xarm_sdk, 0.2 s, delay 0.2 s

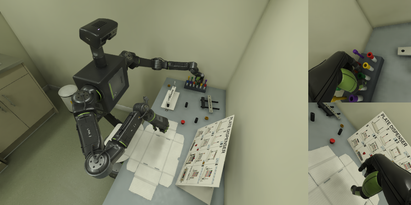R 414 -104 173, 0 0 -100, 94 33 0, 28, tips 15 17 124, 15 76 125, 6 43 74, -10 40 66, -21 39 59. L 578 546 78, 0 0 -100, -66 -75 0, 11, tips 15 -29 124, 16 -65 125, 6 -44 75, -10 -40 66, -21 -39 60. Base. Camera 525 -574 897, -22 66 -72, 95 32 1
right.set_servo_cartesian([414.3, -103.8, 172.6, -179.9, 0.0, 109.6])
right.set_gripper_position(245)
right.move_thumb(15.2, 17.1, 124.4)
right.move_index(14.8, 76.2, 125.3)
right.move_middle(6.2, 43.2, 73.9)
right.move_ring(-9.7, 39.9, 65.8)
right.move_little(-21.2, 38.6, 59.4)
left.set_servo_cartesian([577.9, 546.5, 78.3, -179.9, 0.1, -41.1])
left.set_gripper_position(94)
left.move_thumb(15.2, -28.8, 124.0)
left.move_index(15.5, -65.1, 125.2)
left.move_middle(6.5, -43.8, 74.6)
left.move_ring(-9.9, -40.4, 66.4)
left.move_little(-21.5, -39.2, 60.0)
base.move(0.0, 0.0, 0.0)

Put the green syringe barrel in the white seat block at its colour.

right.set_gripper_position(243)
right.move_thumb(15.0, 16.3, 124.4)
right.move_index(14.5, 76.7, 125.3)
right.move_middle(6.2, 43.3, 74.1)
right.move_ring(-9.7, 39.8, 65.8)
right.move_little(-20.8, 38.7, 58.8)
left.set_servo_cartesian([577.0, 546.7, 75.4, -179.8, 0.2, -41.0])
left.set_gripper_position(36)
left.move_thumb(15.2, -32.8, 124.0)
left.move_index(15.6, -60.2, 125.1)
left.move_middle(6.4, -43.8, 74.7)
left.move_ring(-9.9, -40.4, 66.5)
left.move_little(-21.3, -39.2, 60.1)
base.move(0.0, -0.1, 0.0)
